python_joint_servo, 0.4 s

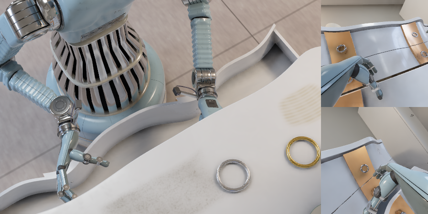R joints -8 25 -10 132 111 38 -23, 522 -257 656, 84 50 -20, 53 -82 21, 108, tips 16 23 126, 25 155 127, 7 155 127, -11 156 122, -28 156 103. L joints 11 32 -25 98 34 24 5, 564 94 522, 58 -51 -63, -68 12 -72, 69, tips 16 -46 128, 25 -132 127, 6 -132 127, -11 -133 122, -27 -135 106. Torso joints 107. Camera 1054 -293 2020, -41 20 -89, 52 85 -5
right.servo_j([-0.138, 0.440, -0.170, 2.310, 1.940, 0.660, -0.409])
right.gripper.move(0.108)
right.move_thumb(0.016, 0.023, 0.126)
right.move_index(0.025, 0.155, 0.127)
right.move_middle(0.007, 0.155, 0.127)
right.move_ring(-0.011, 0.156, 0.122)
right.move_little(-0.028, 0.156, 0.103)
left.servo_j([0.200, 0.560, -0.432, 1.715, 0.586, 0.417, 0.095])
left.gripper.move(0.069)
left.move_thumb(0.016, -0.046, 0.128)
left.move_index(0.025, -0.132, 0.127)
left.move_middle(0.006, -0.132, 0.127)
left.move_ring(-0.011, -0.133, 0.122)
left.move_little(-0.027, -0.135, 0.106)
torso.move(0.107)

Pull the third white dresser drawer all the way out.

right.servo_j([-0.138, 0.440, -0.170, 2.309, 1.939, 0.660, -0.408])
left.servo_j([0.220, 0.569, -0.446, 1.688, 0.565, 0.428, 0.085])
left.gripper.move(0.070)
left.move_index(0.025, -0.133, 0.127)
left.move_middle(0.006, -0.133, 0.127)
